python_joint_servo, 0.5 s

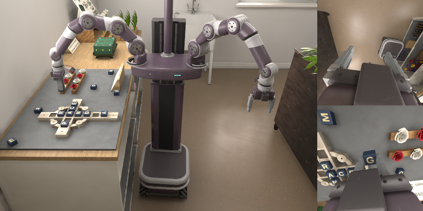R joints 73 40 24 75 -8 38 13, 178 -653 123, -6 -9 -99, -98 -17 8, 35. L joints 43 37 18 80 0 45 -43, 396 502 161, 0 0 -100, 0 -100 0, 94. Torso joints 819. Base. Camera 1574 69 932, -83 -6 -55, -8 100 0
right.servo_j([1.280, 0.690, 0.411, 1.318, -0.143, 0.662, 0.225])
right.gripper.move(0.035)
left.servo_j([0.750, 0.643, 0.319, 1.396, 0.000, 0.785, -0.750])
left.gripper.move(0.094)
torso.move(0.819)
base.move(0.000, 0.000, 0.000)

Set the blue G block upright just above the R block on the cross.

right.servo_j([1.282, 0.691, 0.411, 1.317, -0.142, 0.663, 0.222])
right.gripper.move(0.000)
left.servo_j([0.751, 0.639, 0.321, 1.400, 0.000, 0.782, -0.751])
base.move(0.145, 0.016, -0.058)
